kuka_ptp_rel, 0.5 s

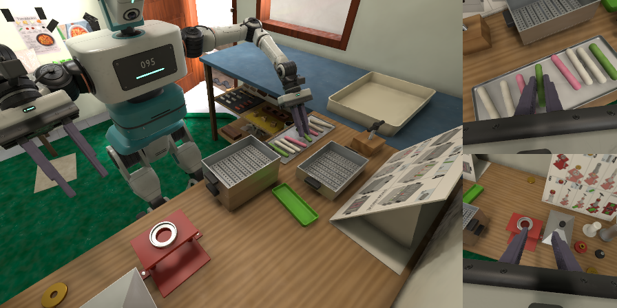R joints 62 72 -22 131 -100 97 42, 449 -316 271, 66 7 -74, 10 -99 0, 52. L joints 72 86 -88 108 -99 35 4, 519 404 22, 60 -21 -77, -34 -94 0, 16. Torso joints 267. Base. Camera 858 -307 600, -54 49 -68, 69 72 -3

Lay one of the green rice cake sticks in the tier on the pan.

R: PTP_REL {A1 -0.05, A2 0.05, A3 0.03, A4 0.00, A5 0.02, A6 -0.05, A7 -0.02}
L: PTP_REL {A1 1.74, A2 0.94, A3 2.25, A4 1.64, A5 1.18, A6 3.80, A7 0.26}
L: GRIP(13.6)
